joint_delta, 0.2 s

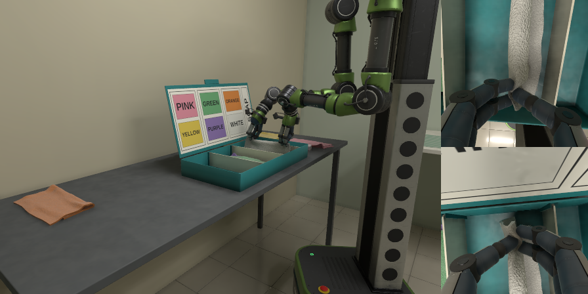R joints -5 -12 106 23 -56 114, 482 -182 91, 28 -21 -94, -55 -83 2, 0, tips 0 -4 141, 12 11 144, -12 10 144. L joints -42 -7 103 38 -82 94, 324 -78 91, 14 -7 -99, -55 -84 -2, 0, tips 0 6 141, 12 -9 144, -12 -8 144. Torso joints 732. Base. Camera 492 1304 399, 10 -97 -23, -100 -10 0

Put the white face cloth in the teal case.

R477517460492531514500t500519488i500482491m500482492 L528497478507503462500t500479488i500517491m500517491 B500500500
